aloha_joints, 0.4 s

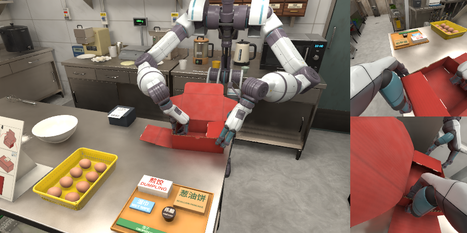R joints 71 32 -59 78 83 -79 -51, 711 -118 822, -13 -17 -98, 2 98 -18, 0, tips 18 45 154, 30 60 153, 5 65 152. L joints 62 36 -46 93 55 -70 48, 759 114 884, -24 -41 -88, -97 1 26, 80, tips 4 -11 152, 30 -111 156, 6 -111 155. Torso joints 505. Base. Camera 1638 206 1464, -82 -30 -49, -33 94 -2
[1.086, 0.631, -0.801, 1.622, 0.955, -1.228, 0.845, 0.67, 0.004, -0.011, 0.152, 0.030, -0.111, 0.156, 0.006, -0.111, 0.155, 1.243, 0.558, -1.028, 1.367, 1.442, -1.385, -0.888, 0.00, 0.018, 0.045, 0.154, 0.030, 0.060, 0.153, 0.005, 0.065, 0.152, 0.505, 0.000, 0.000, 0.000]

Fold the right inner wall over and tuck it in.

[1.111, 0.589, -0.917, 1.720, 0.598, -1.319, 1.013, 0.54, 0.021, -0.013, 0.154, 0.030, -0.108, 0.156, 0.006, -0.109, 0.155, 1.236, 0.549, -1.032, 1.344, 1.444, -1.379, -0.901, 0.00, 0.025, 0.077, 0.141, 0.029, 0.048, 0.147, 0.006, 0.059, 0.150, 0.504, 0.000, 0.000, 0.000]
